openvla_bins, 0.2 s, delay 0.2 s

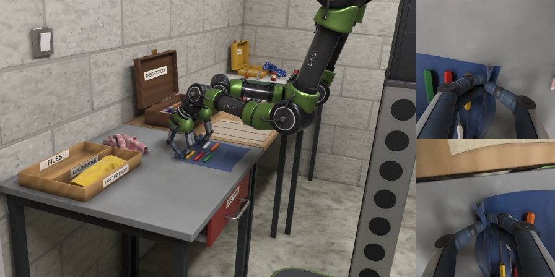R -35 7 1710, -5 95 32, 93 17 -33, 0, tips 0 -7 141, 12 8 143, -12 8 143. L -99 54 1564, -4 95 32, -93 -15 32, 0, tips 0 7 141, 12 -7 143, -12 -8 143. Base. Camera 1381, 5 -94 -33

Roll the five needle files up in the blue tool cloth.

128 128 128 128 128 128 8 128 129 129 128 126 129 128 126 129 128 128 128 128 128 128 10 128 127 130 128 130 129 128 130 129 128 128 128
